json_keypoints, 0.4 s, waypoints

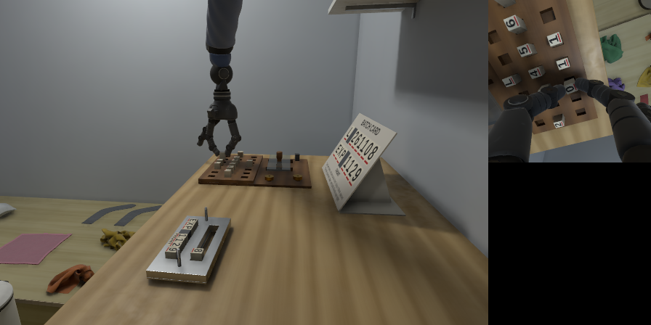R 754 -568 863, 0 0 -100, 33 94 0, 63, tips 0 -18 177, 15 17 178, -15 118 160. Base. Camera -298 -848 1122, 94 19 -27, 19 -98 -1
{"arm": {"points": [754.0, -568.5, 982.5, 740.0, -607.2, 862.4, 767.7, -529.0, 862.6], "thumb": [0.0, -17.6, 176.7], "index": [15.2, 17.5, 178.5], "middle": [-15.2, 118.3, 160.3]}, "base": [0.0, 0.0, 0.000]}

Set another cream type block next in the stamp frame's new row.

{"arm": {"points": [686.2, -581.8, 1016.2, 674.3, -613.6, 896.1, 697.7, -549.4, 896.2], "thumb": [0.0, -13.5, 175.1], "index": [15.2, 9.9, 175.8], "middle": [-15.2, 118.5, 160.1]}}
